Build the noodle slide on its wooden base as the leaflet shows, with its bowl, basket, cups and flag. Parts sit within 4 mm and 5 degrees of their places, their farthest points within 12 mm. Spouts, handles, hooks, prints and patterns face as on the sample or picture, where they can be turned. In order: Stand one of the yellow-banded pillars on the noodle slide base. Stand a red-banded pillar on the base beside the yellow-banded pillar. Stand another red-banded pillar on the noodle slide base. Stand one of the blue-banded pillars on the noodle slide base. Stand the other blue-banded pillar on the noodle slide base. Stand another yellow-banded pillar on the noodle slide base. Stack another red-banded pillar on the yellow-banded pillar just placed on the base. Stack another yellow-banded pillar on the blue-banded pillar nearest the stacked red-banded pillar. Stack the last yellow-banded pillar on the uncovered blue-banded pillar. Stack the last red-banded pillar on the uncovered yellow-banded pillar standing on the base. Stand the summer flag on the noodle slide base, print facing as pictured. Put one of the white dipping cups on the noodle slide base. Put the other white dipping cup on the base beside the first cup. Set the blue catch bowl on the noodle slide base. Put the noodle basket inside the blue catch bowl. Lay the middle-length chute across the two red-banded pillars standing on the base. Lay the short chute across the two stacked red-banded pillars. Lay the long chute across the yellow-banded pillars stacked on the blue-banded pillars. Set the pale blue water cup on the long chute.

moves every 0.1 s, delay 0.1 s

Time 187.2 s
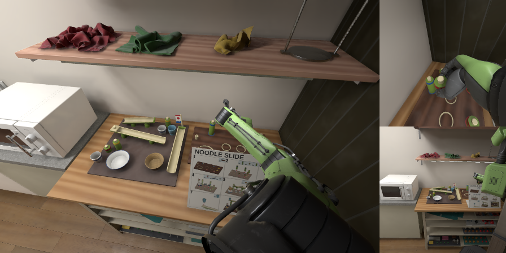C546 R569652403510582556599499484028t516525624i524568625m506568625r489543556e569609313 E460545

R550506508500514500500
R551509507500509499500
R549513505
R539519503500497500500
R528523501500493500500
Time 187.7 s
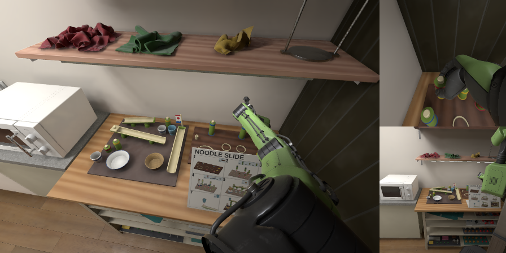C546 R599658408522582553593499463028t516525624i524568625m506568625r489543556e566603320 E460545

R515523500500492500500
R505520499500493501500
R501512499
R500504499500498500500
hold
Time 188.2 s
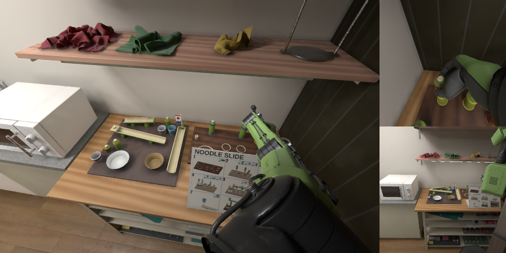C546 R605667409515582555596500473028t516525624i524568625m506568625r489543556e566604319 E460545

hold
R499501500498500500500
R499503500497499501500
R500505500498498501500
R500506500500497500500
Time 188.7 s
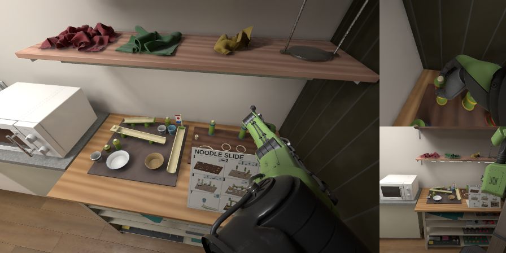C546 R605668409514584553597500475028t516525624i524568625m506568625r489543556e564604320 E460545

R500507499500496500500
R501507500500495500500
R501507500500495500500
R500508500500495500500
R500509500500494500500t501520494i498489497
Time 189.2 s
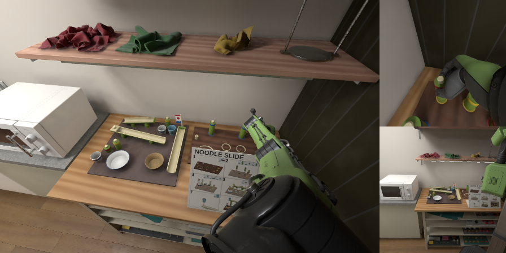C545 R605672409510584554599500483028t516525624i524568625m506568625r489543556e565605319 E460545

R500509501500494500500
hold
R500504500
hold
hold
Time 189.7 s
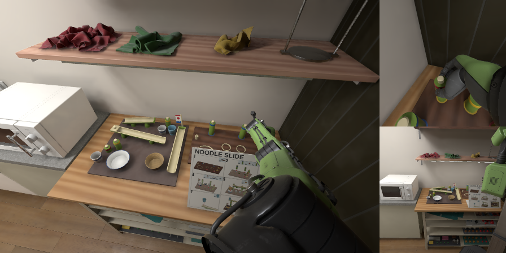C545 R605674410506583555599500489028t516525624i524568625m506568625r489543556e565606319 E460545

R500501500499501500500t500515496i499491498m500493498
R500500500499503500500t500505499i500497499m500498499
R500500500t500499500i500501500m500501500
R499499500t500498500i500502500m500502500
R499496499500503500500t500497500i500503500m500503500
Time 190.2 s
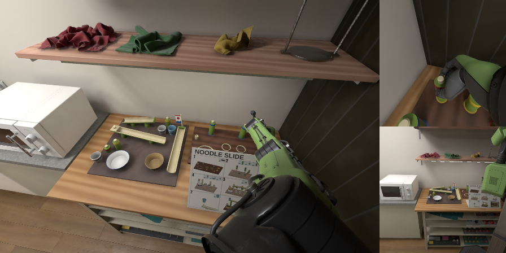C546 R605674409507584554599500487031t516523624i524569625m507569625r489543556e564605319 E460545

R499491500500506500500t500496500i500504500m500504500
R499485501501508500500t500493500i500508500m500508500r500498504
R498480501500510500500t500495500i499507500r501497506
R497470501500512499500r501497507
R495461501500513498500r501499506
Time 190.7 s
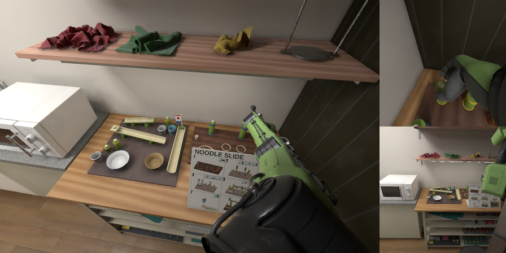C546 R605664409517584552596499471047t516516624i524578625m507578625r490540561e564603321 E460545

R487456502500509497500
R477455504500503497500r500501503
R466462503499497497500t499500500
R458470502499491497500
R454480501499486498500
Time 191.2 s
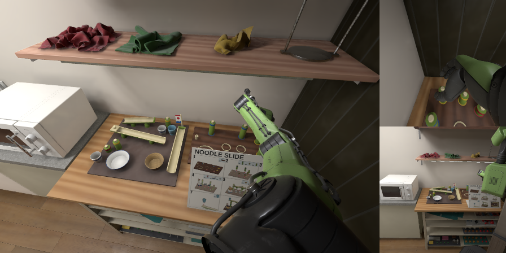C546 R593644411523583551594495467048t515516624i523578625m507578625r490540566e567600322 E460545

R452488500499483498500
R454494498499482499500
R457498498499481499500
R459500498499481499500
R460500497499481500500
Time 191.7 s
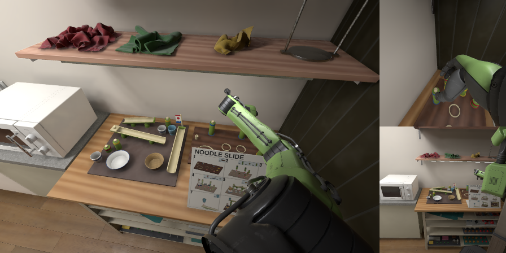C546 R565639409507583555600491502048t515516624i523578625m507578625r490540566e570604316 E460545

R462499497500482499500
R463499497500482499500
R463499496500481499500
R463500496500481499500
R464500496500482499500
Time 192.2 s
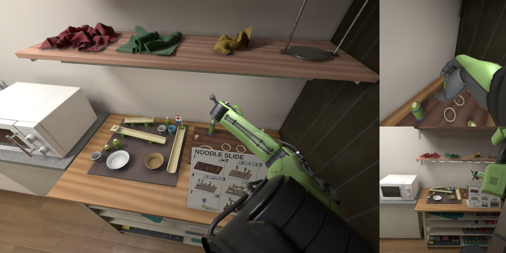C546 R544638407489583554592489537048t515516624i523578625m507578625r490540566e571608312 E460545

R464499495500482499500
R463499494501481499500
R462499494501481500500
R461499494502482500500
R460499494502482499500
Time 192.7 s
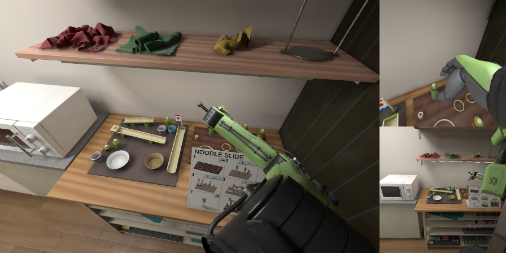C546 R524638403472583549574486566048t515516624i523578625m507578625r490540566e569612309 E460545

R459499493502481499500
R457499492503482499500
R455499491503482500500
R451500490503482500500
R449500490504482500500
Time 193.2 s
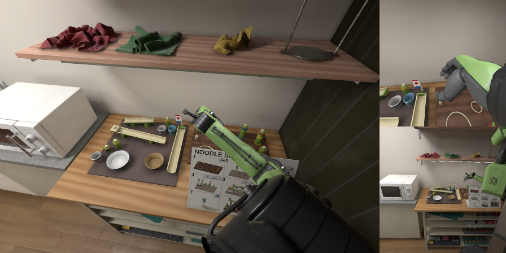C546 R499637398458581540547481586048t515516624i523578625m507578625r490540566e560620306 E460545

R448500491504483500500
R448501491503485500500
R447501491503486500500
R448501491502487500500
R450501492502488500500
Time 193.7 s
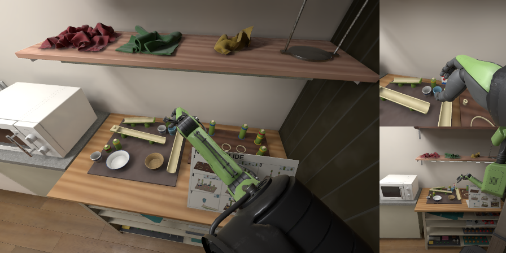C546 R473637393449579532522476594048t515516624i523578625m507578625r490540566e544628303 E460545

R457501493501490500500
R466501494501493500500
R481501497500496500500
R494501499
hold
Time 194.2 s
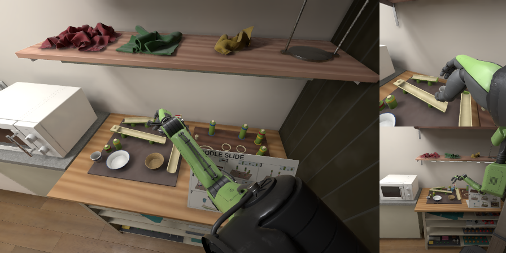C546 R456638390445579527510474596048t515516624i523578625m507578625r490540566e527630301 E460545

hold
hold
hold
B498500507
B494500519
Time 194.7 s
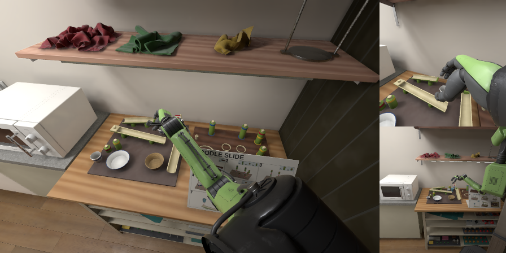C546 R456638390445579527510475596048t515516624i523578625m507578625r490540566e527630301 E460545

R499499499 B490500534
B486499547
B483499558
R499499499 B480499565
B479499570
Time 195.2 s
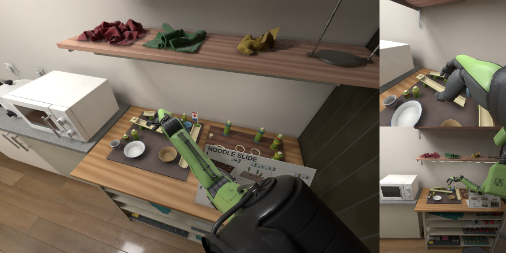C546 R455637390445579526509475596048t515516624i523578625m507578625r490540566e527630301 E460545

B478498575
R500500500 B477498577
B477498574
B479498568
B482499561
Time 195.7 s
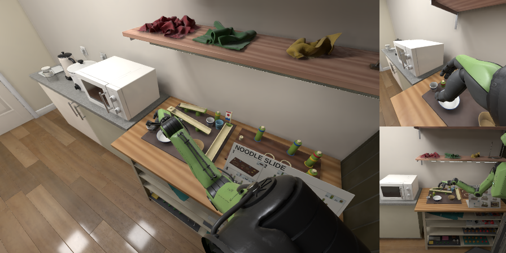C545 R455637390445579526509475596048t515516624i523578625m507578625r490540566e526630301 E460545

B485499551
B488499540
R500501500 B491499527
R501500500 B495499513
R502500500 B503500506
